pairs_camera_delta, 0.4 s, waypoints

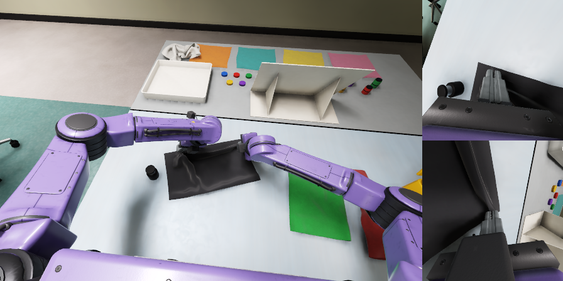R 129 16 777, -14 -5 99, -17 -98 -7, 2. L -124 30 760, -57 32 76, 81 8 58, 3. Base. Head 6 54. Camera 683, 0 -58 -81

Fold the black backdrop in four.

R: position x=+2 y=+6 z=+15 rotation rx=-11.2 ry=+2.1 rz=-1.4 grip=+1 | L: position x=+0 y=+6 z=+18 rotation rx=-0.3 ry=+10.2 rz=-6.2 grip=-2 | base forward=+0 left=+0 turn_left=+0.0
